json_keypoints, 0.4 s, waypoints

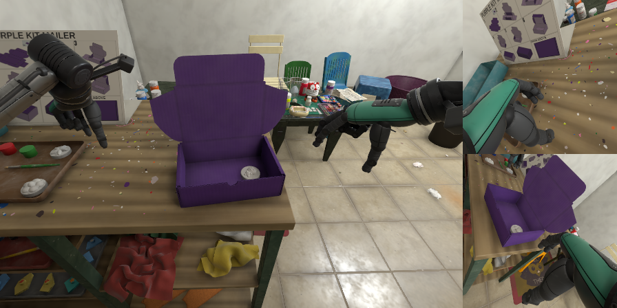R 534 -241 927, 8 12 -99, 67 73 14, 88, tips 15 -5 124, 24 98 126, 6 98 125, -10 40 66, -22 39 60. L 635 308 905, -1 0 -100, -73 -69 1, 59, tips 15 -10 125, 24 -84 126, 6 -84 125, -10 -41 66, -21 -39 59. Base. Head -2 26. Camera 199 -3 1205, 77 -3 -64, -3 -100 1
{"right": {"points": [523.6, -254.8, 1046.0, 497.5, -280.1, 919.5, 569.9, -201.1, 935.1], "thumb": [15.0, -5.1, 124.4], "index": [23.7, 98.3, 125.6], "middle": [5.9, 98.2, 125.5], "ring": [-10.3, 40.4, 65.9], "little": [-21.6, 39.1, 59.8]}, "left": {"points": [635.8, 307.6, 1025.0, 606.0, 280.5, 905.2, 663.5, 334.9, 904.7], "thumb": [15.2, -9.6, 124.5], "index": [23.6, -83.9, 125.8], "middle": [6.2, -83.5, 125.3], "ring": [-9.5, -40.6, 65.7], "little": [-21.1, -39.1, 59.4]}, "base": [0.0, 0.0, 0.000], "head": [-0.028, 0.449]}

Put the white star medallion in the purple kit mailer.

{"right": {"points": [523.7, -254.8, 1046.5, 497.7, -280.1, 919.9, 570.0, -201.1, 935.6], "thumb": [15.0, -4.7, 124.6], "index": [23.6, 98.0, 125.6], "middle": [6.0, 97.9, 125.5], "ring": [-10.4, 40.4, 65.5], "little": [-21.1, 39.1, 59.4]}, "left": {"points": [687.1, 445.8, 993.9, 666.6, 412.1, 873.6, 706.7, 481.6, 874.1], "thumb": [15.3, -9.1, 124.5], "index": [23.6, -84.4, 125.8], "middle": [6.2, -83.7, 125.4], "ring": [-9.6, -40.6, 65.7], "little": [-20.8, -39.0, 59.4]}, "base": [0.1, -0.2, 0.000]}
